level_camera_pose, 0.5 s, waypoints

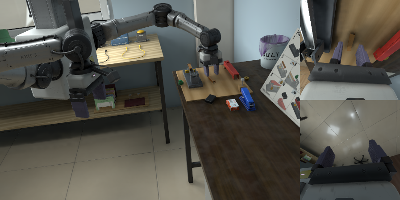R -215 395 782, 0 100 0, -33 0 -95, 94. L 227 615 1418, 0 100 0, 98 0 21, 37. Base. Camera 669, -6 46 89, 99 12 0
R446599446500600500467500405094 L557654604500600500598500521037 B500500500

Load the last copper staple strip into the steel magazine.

L557660604
